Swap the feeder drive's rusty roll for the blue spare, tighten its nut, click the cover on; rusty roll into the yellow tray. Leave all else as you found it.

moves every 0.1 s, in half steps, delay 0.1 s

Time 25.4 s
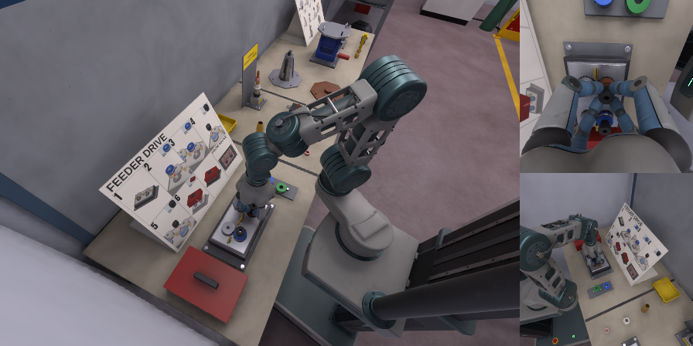C555 R506666335500600500555500417021t500480656i520500657m500520657r480500657e568567352

R500496500500388500500
R500496500500386500500
R500496500500410500500
R500496500501454503500
hold
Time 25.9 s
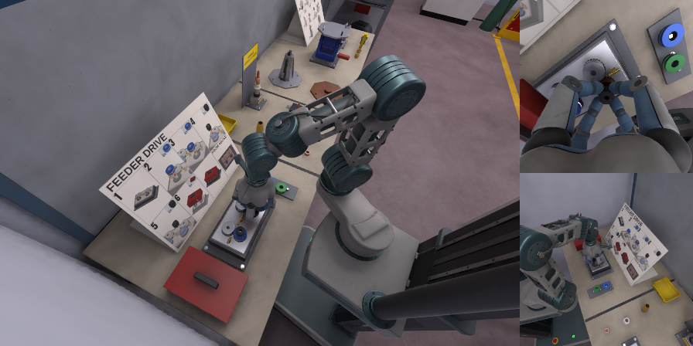C555 R506666335501600500598499481021t500480656i520500657m500520657r480500657e567567352

hold
R500496500500502500500
Rt500519490i470500481m500468480r531500481
R500496500500502500500t500507497i489500495m500488495r511500495
Rt500499500i501500500m500501500r499500500
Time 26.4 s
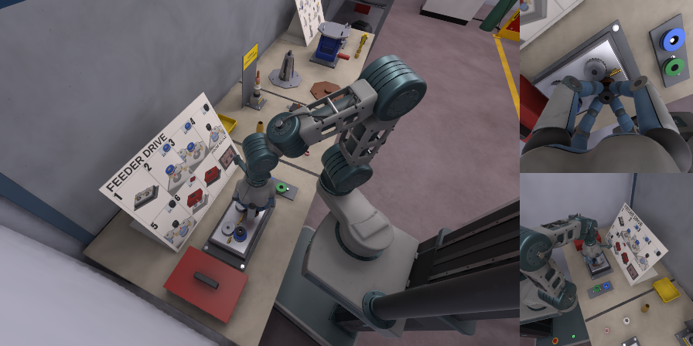C555 R506666335500600500598500483022t500480657i520500657m500520658r480500657e568567352

R500496500500504500500t500497500i503500500m500503500r497500500
R500498500500510500500t500495500i505500500m500505500r495500500
R500500500500546500500t500493500i507500499m500508499r492500499
R502500501500584500500i506500500
R502500501500606500500m500504500r496500500
